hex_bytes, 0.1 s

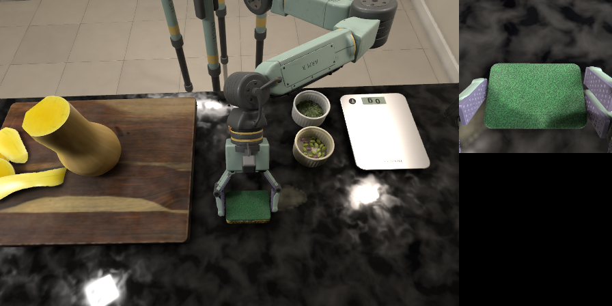R 15 577 168, 0 72 -70, -100 0 -1, 100. Camera 1516, -4 89 46, 100 4 0

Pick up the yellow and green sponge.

800800800800800800534
